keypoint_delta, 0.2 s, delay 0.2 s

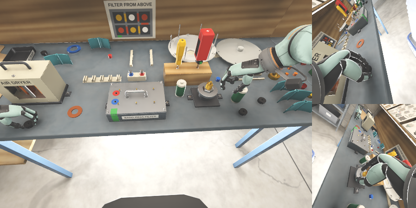R 237 365 327, 0 100 0, -91 0 41, 13, tips 13 22 104, 13 58 106, 6 37 62. L -449 482 262, 0 100 0, -83 0 -55, 22, tips 13 -23 104, 20 -57 105, 6 -57 105. Base. Head -3 46. Camera 1348, 1 81 59, 100 -1 0

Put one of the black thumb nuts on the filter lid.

R500500500504500498495500502t500500500i500500500m500500500 L539459520516500503484500495t501492498i500505499m500505499
